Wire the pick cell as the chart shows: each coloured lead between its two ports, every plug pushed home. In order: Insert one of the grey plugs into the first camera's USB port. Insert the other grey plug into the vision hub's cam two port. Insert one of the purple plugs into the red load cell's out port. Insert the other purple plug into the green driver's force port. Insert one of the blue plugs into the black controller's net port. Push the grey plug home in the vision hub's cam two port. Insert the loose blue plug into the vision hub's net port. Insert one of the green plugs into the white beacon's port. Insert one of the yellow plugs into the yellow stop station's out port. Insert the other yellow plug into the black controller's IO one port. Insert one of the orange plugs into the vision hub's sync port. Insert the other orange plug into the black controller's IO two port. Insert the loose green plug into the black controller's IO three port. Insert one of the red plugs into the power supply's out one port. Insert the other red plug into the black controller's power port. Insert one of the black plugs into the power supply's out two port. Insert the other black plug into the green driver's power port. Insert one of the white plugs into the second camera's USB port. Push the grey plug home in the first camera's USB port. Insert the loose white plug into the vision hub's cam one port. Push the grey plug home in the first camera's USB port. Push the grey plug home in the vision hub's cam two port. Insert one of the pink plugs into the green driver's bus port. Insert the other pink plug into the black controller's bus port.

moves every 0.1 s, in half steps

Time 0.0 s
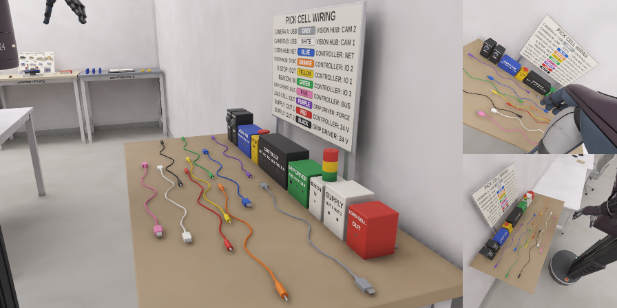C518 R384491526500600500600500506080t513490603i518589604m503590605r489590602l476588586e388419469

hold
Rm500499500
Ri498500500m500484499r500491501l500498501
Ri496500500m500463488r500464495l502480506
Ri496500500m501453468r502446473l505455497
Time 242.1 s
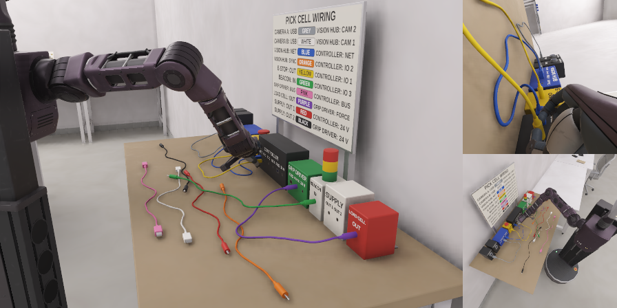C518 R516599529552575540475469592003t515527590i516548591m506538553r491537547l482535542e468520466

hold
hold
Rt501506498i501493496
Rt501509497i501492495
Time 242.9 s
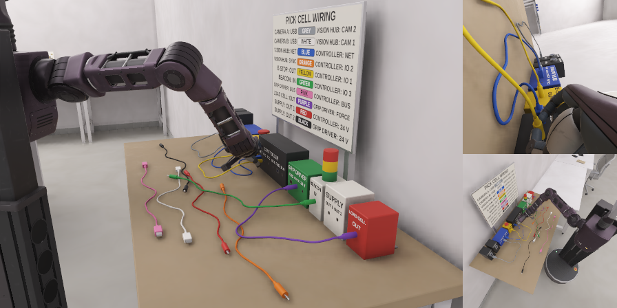C518 R516599529552575540474469591002t515528591i515548591m506538553r491537547l482535542e468520466

R510502502
R510500502
hold
hold
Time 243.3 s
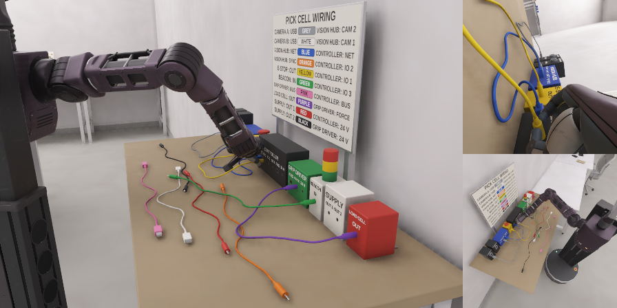C518 R517599530552575541474469591002t515528590i515548591m506538553r491537547l482535542e468520467

hold
R503500501t502519490i504483488
R502500499500502500500t501515492i503486491
Rt500505498i501495498
Rt500499500i500501500
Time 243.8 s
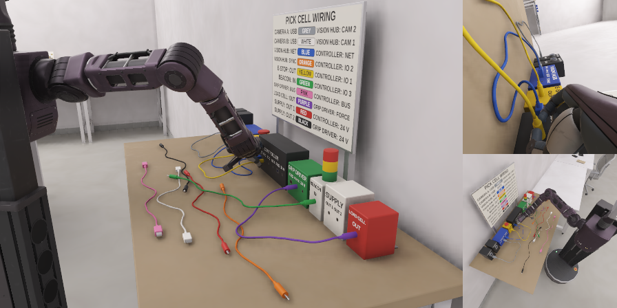C518 R517599529552575541474469591002t515528590i516548591m506538553r491537547l482535542e468520467

R500500500t500496500i499503500
Ri499503500
hold
R496498500t500501500i500501500
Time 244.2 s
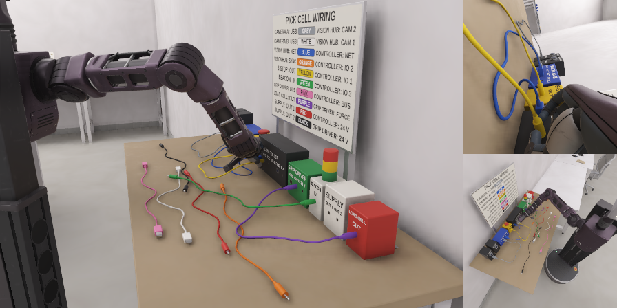C518 R517599529552575540475469591007t515524590i515551591m506538553r491537547l482535542e468520467

R489498500502502495500t500501500e495508485
R481498497503504488500i500502500m500500501r500500501l500500501e492506477
R474500496504504485500m500499504r500498503l500499503e491508475
R475502494502504486500m500500505r500499502l500499502
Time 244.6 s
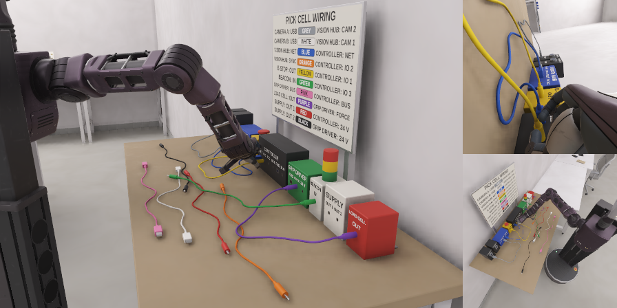C518 R515599529557571541474469591007t515525590i515553591m506537554r492536548l482535543e467521463

R484500498502502490500m500500505r500498505l501498504
Rm500500505r500500503l500500503
Rm500499504r500500503l500500503
Rt500505500i500495500m500499504r500499504l500499503
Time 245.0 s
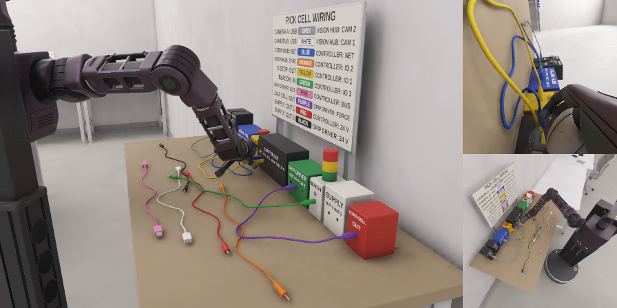C518 R513599528561568541474469591007t515525590i515553591m506537560r492535552l482534547e466521461

Rr500499503
Rt500504500
Rt500502500i500498500
Rt500502500
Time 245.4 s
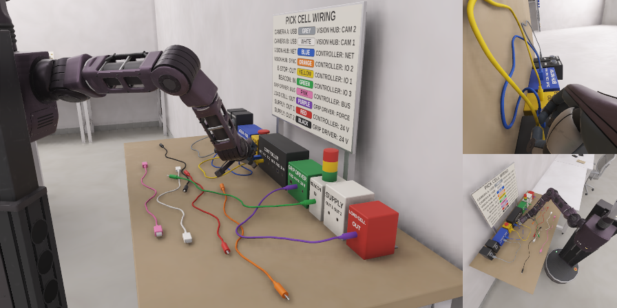C518 R513599528561568541474469591000t515530591i515548592m506536563r492534555l482532550e466521461

Rt500503498i501495498m500500499
Rt501509495i502489494m500500497r500500498l501501498
Rt501510494i502488493
Rt501506496i501492496m500500497r500500497
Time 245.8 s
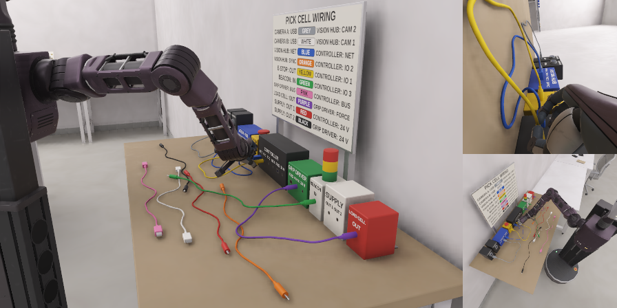C518 R513599528561568541474469591000t515531590i518546591m506536560r492534554l482533548e466521461

R501500502t500506497i499493497m500500497l501500498
R505500502t500505498i499495498r500500498
R508500503t500504498i500496498m500500497r500500498l500500498
R513500505t501503499i501496498r500500498l500500498
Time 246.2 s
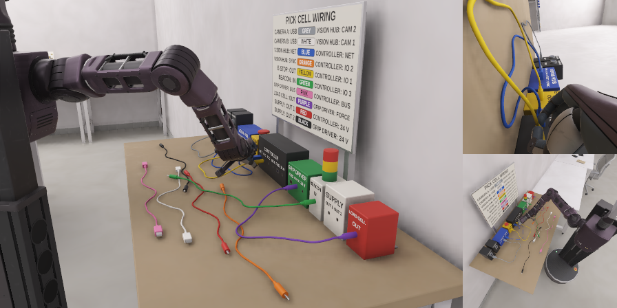C518 R514599528561568541474469591000t515530590i516546592m506536557r492534551l483533546e466522462

R513502505t500502499i500497498m500501498r500501498l500501499
R515502504i500497499m500501500r500501499
R518502505t500504499i501496499m500500501r500501500
R519502507t500507498i501494498
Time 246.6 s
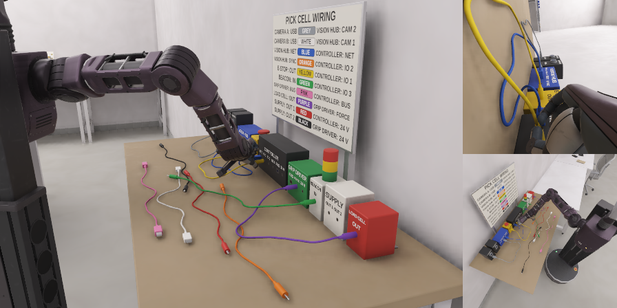C518 R514599528560568541473469591000t516529590i516546590m506537556r492534550l482534545e467522463

R523502507t500510496i501492496m500500499r500501499l500500499
R523502507t499511496i501491496m500500498r500501498
R522502505t499512495i502490496l500500498
Rt499513494i502489496m500501498r499501498l500501499
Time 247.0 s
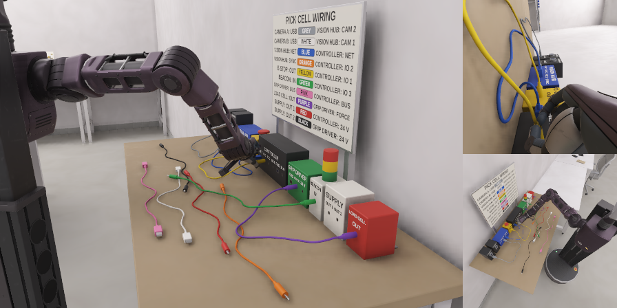C518 R516599529560568541474469591000t518529590i517546590m506537555r492535549l482534544e467522464

Ri501489496l500501499
Rt499512494i502490496
Rm500500499
R510504502t498511495i501491497
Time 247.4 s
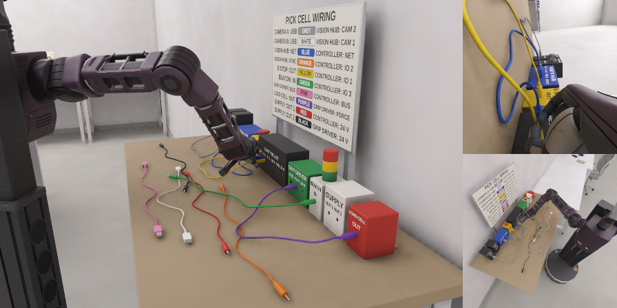C518 R516599529560568541474469591000t518529590i516545590m506538553r491536547l482535543e467522464

R501502502t498510495
R496500500t498509496i501493498
Rt497503498i496499498m500499504r501498502l501499503
Rt497496500i494507500m500499507r500498506l501497504
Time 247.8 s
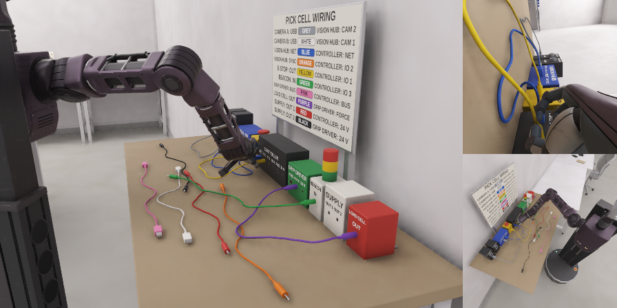C518 R516599529561568541474469591000t517530590i519545591m506537553r491536548l482535544e467522463

Rt497494501i496509500m499500507r500498507l500499504
Rt498493501i497509501m499500505
Ri498505501m500500504l500500501
Rt500499500m500500502r500500501l500500501
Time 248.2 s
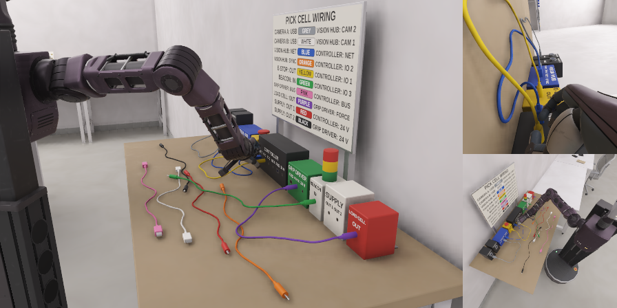C518 R516599529561568541474469591009t514524591i515555592m505537561r491534555l482533548e467522463

Rr500500501l500500501
R493492499i500499500l500500501
R485478496l500500501
R475462494
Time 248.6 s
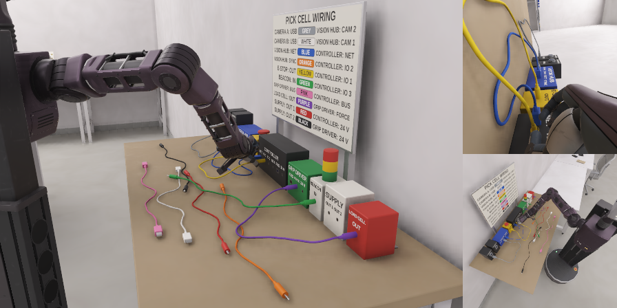C518 R514596528561568541474469591009t514524591i514555592m505537562r491534555l482533549e466520462

R466446489l501500501
R465444490e471468456
R470452492
R480470496
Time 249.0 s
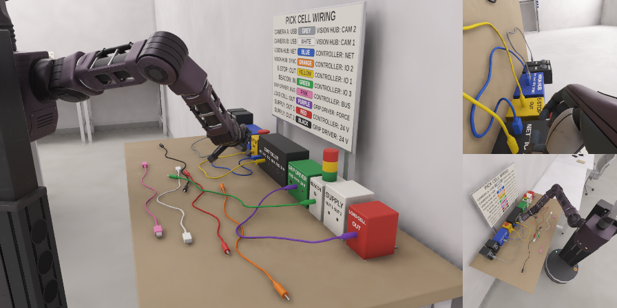C518 R508587526561568541474469591008t514524591i514554592m505537562r491534556l482533550e461514453

R490486498
hold
hold
B499500500
B491497500
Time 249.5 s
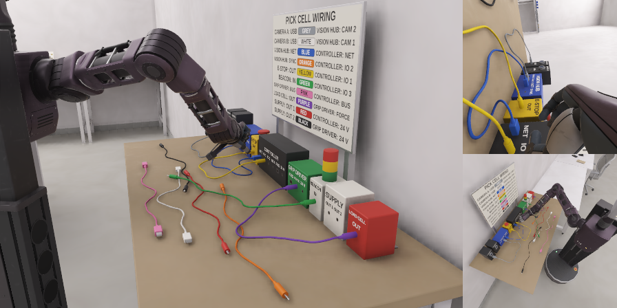C518 R508586526561568541474469591008t514524591i514554592m505537562r491534556l482533550e460513452

B476492500
B462487501
B455485501
B456485500
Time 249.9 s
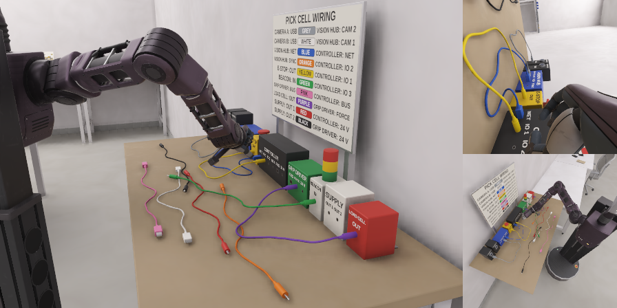C518 R510586512560568541474469591008t514524591i514554592m505537562r491534556l482533550e462513439

R497498503 B466489500
B482494500
hold
hold
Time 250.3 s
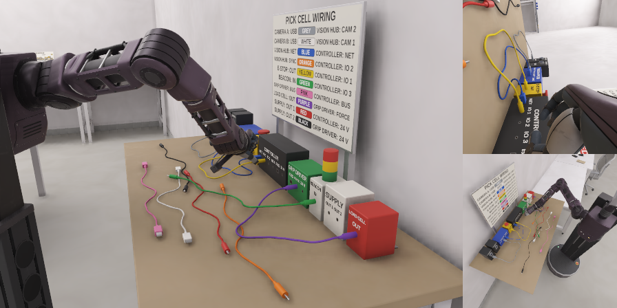C518 R512586502561568541474469591008t514524591i514554592m505537562r491534556l482533550e464513429

hold
hold
hold
hold
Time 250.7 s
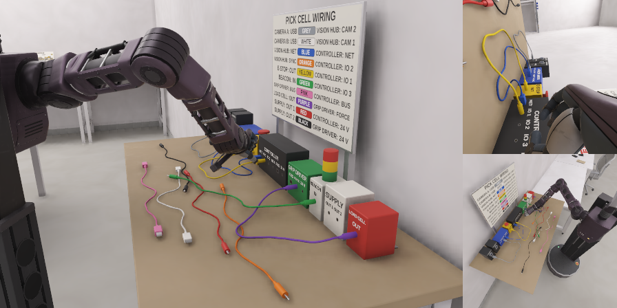C518 R512586503561568541474469591008t514524591i514554592m505537562r491534556l482533550e464513430

hold
R494496501494510507500t500498500i500502500
R488492497491522515500
R482488495489532525500
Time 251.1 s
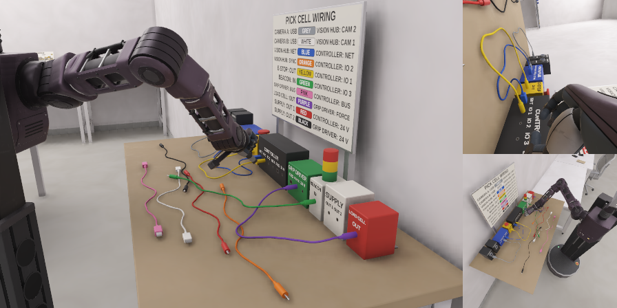C518 R511585502560572535481470594010t514523590i514556592m505537562r491534556l482533550e462513428

R478486495489534529500e489474496
R476488495491536533500
R473492494490540537500
R475494494494546540500
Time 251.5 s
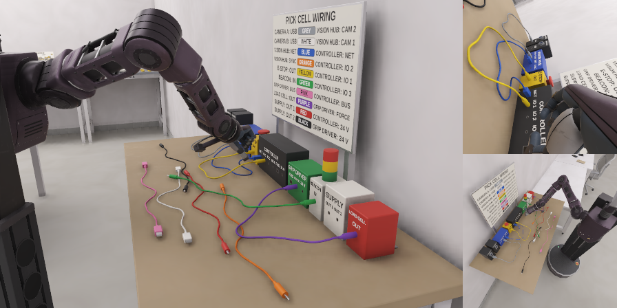C518 R507584500550585517509475596011t514523591i514556592m505537562r491534556l482533550e461503431

R476496491497548543500
R476498491503550540500
R477502488506550539500
R479506488509550540500
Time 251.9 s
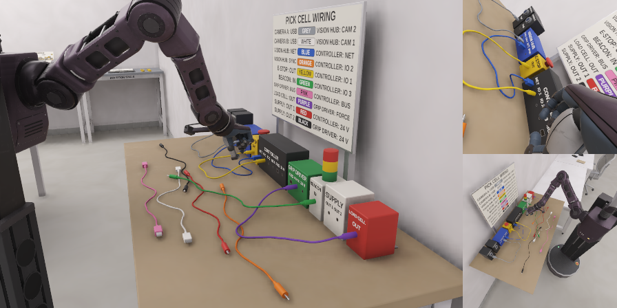C518 R502584498528596505545482587011t514523591i514556592m505537562r491534556l482533550e461492440

R479510488513548538500
R477514488516548536500
R476518485520548535500
R477520484521548532500e501514487
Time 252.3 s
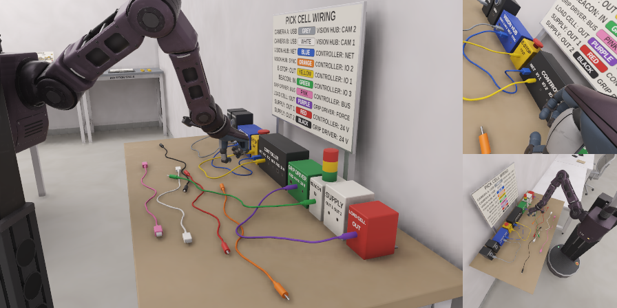C518 R497587495506599510574489567011t514523591i514556592m505537562r491534556l482533550e461491441

R477524484524550529500e502522479
R477526484526550528500e502532471
R476528485529550524500e499546454
R478528486527544521500e495554445
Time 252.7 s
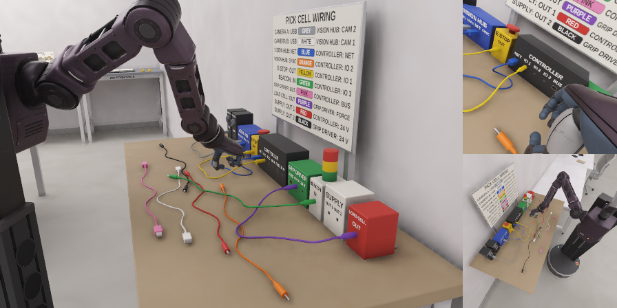C518 R493591492493596527593496537011t514523591i514556592m505537562r491534556l482533550e461496435

R480524489524536515500e492556449
R486516493516524510500e492544458
Re495524478
R496502502503504501500
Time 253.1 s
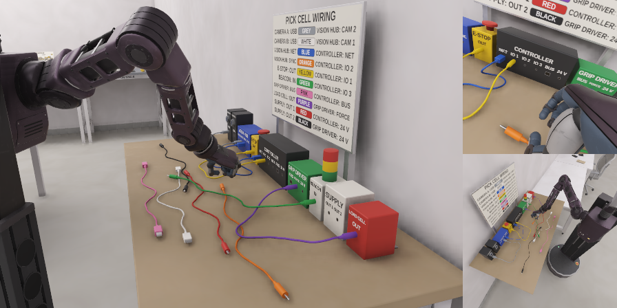C518 R490595491492591540598500520011t514523591i514556592m505537562r491534556l482533550e459505426

hold
hold
R498510505497502499500
R496524511497504499500
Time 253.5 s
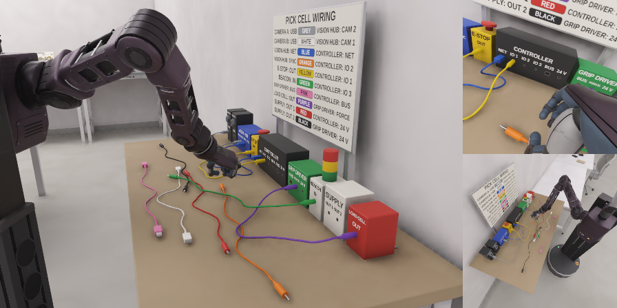C518 R490595491492591540598500519011t514523591i514556592m505537562r491534556l482533550e459506426

R495540518497506499500
R496548521500508500500
R496544520500508500500
R496534515500506500500
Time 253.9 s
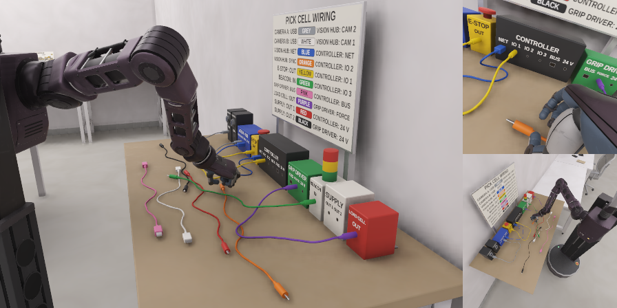C518 R490604494494591540599500514011t514523591i514556592m505537562r491534556l482533550e464513430

R496524511
R496520511
R498516510
R497516508
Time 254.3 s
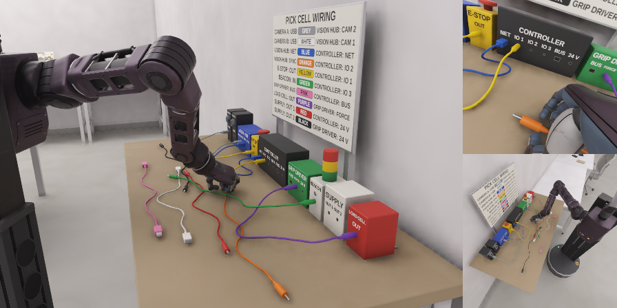C518 R489608496495592540599500513011t514523591i514556592m505537562r491534556l482533550e467517433

R498510505
hold
Rt500504500i500495500
hold
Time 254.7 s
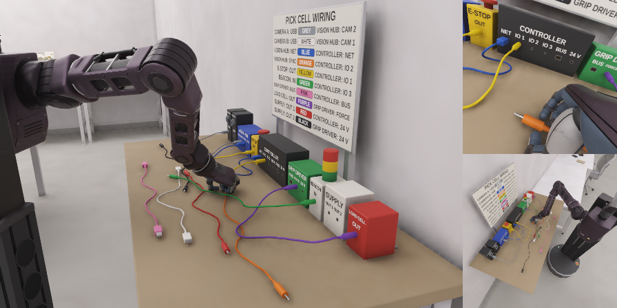C518 R489609497495591540599500513010t515523590i515555591m505537562r491534556l482533550e467518433

hold
Rt500503501i501496501
Ri500496501
Rt499497501i500496501
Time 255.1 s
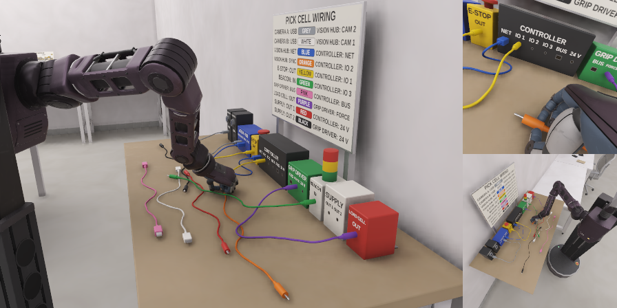C518 R489609497495592540599500513004t515527590i515550592m505537562r491534556l482533550e467518433

Rt499498500i499500500
Rt499501499i500498499r500500499
Rt500505498i501496498m500500497r500500497l500500498
Rt500507497i501494497
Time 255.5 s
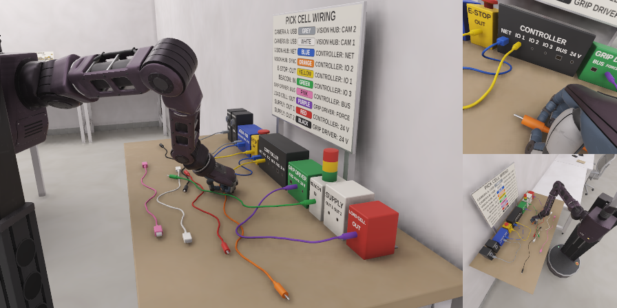C518 R489609497495592540599500513003t515527589i515548591m505537561r491534555l482533549e467518433

Rt500506498
Rt500507498i501494498m500500497r500500498l501500498
Rr500500498
Rm500500497r500500498l501500498
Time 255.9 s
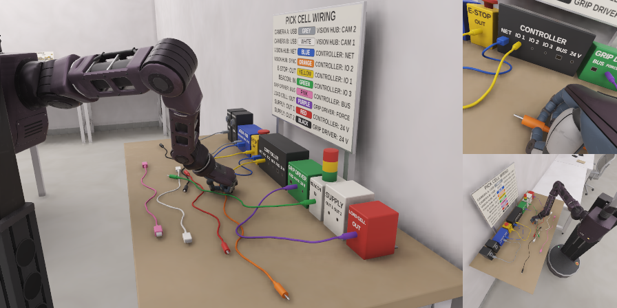C518 R489609497495592540599500513001t515528589i516548591m505537558r492533552l483533547e467518433

Rm500500497r500500498l500500498
R497498503t500508497i501492496r500500498
R495478513t501510496i502491495m500500498r500500498l500500498
R493452529500502500500m500501498r500501498l500501498
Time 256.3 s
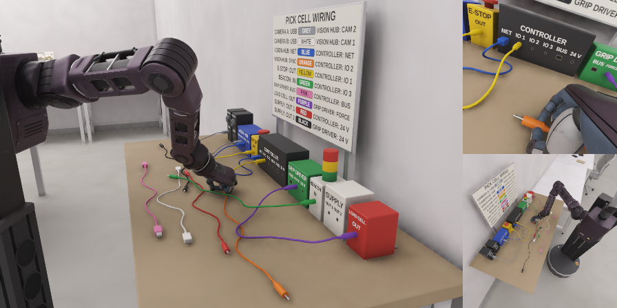C518 R489608497495592540599500513001t515528589i516547591m505537555r492533550l482533545e467517433

R498426549499512498500t501507497i501493497
R505420566499520498500t501504498i498496498r500501499
R511438569500526500500t502505498i498495498r500501499l500501499
R513464562500526500500t502507497i500493497
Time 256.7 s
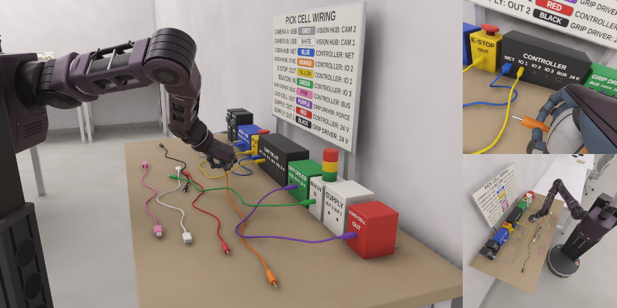C518 R490594508500592540600500502002t515528590i516547591m505538553r492534548l482535543e468513437

R510486537500518500500t502508496i501492496r500501499
Rt501509496
Rt501506498i500495498r500501499
Rt501505498i499496498
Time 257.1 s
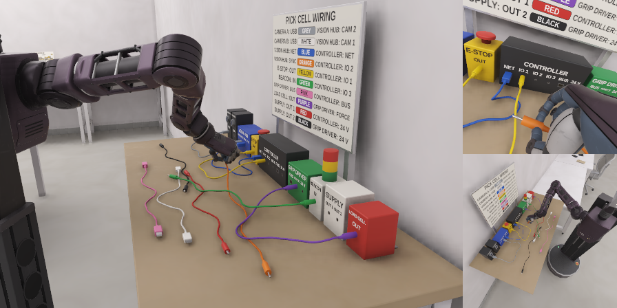C518 R492593512503592540600500494002t515528590i517547592m505538553r492535547l482535542e470516440

hold
hold
hold
hold
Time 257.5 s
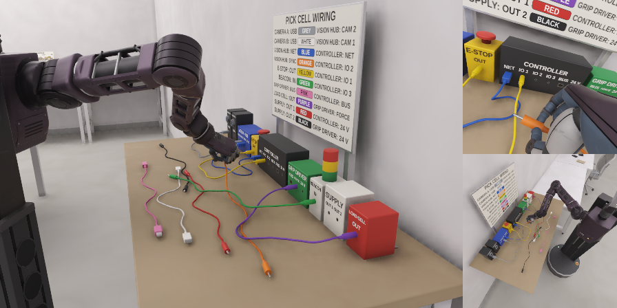C518 R492593512503592540600500494002t515528590i515547592m505538553r492536547l482535542e470516440

B504503500
B512507500
B522512500
B530517500
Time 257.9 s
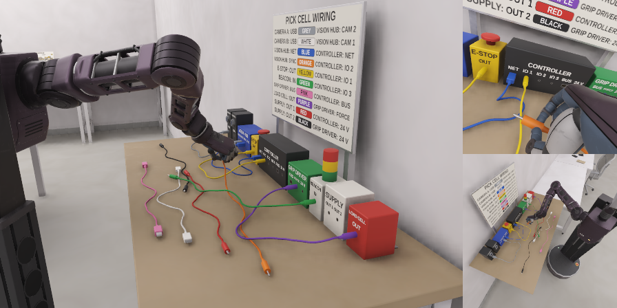C518 R490593516503592540600500494002t515528590i515547592m505538553r492536547l482535542e468516445

R497500508 B538523500
B545527500
B551530500
B555532500
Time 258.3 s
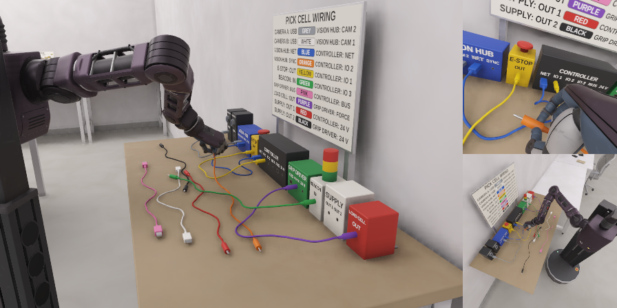C518 R482593536503592540600500494002t515528590i515547592m505538553r492536547l482535542e461516464

B560535500
B561536500
B563537500
B561536500
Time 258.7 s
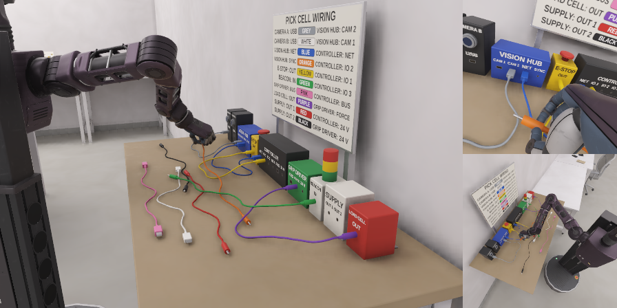C518 R472593563503592540600500494002t515528590i515547592m505538553r492536547l482535542e450516491

B560535500
B557533500
B553531500
B547528500
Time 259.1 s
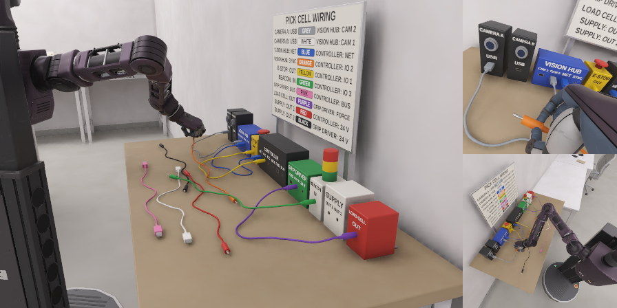C518 R462593589503592540600500494002t515528590i515547592m505538553r492536547l482535542e440516516

B540524500
B533519500
B524514500
B516509500
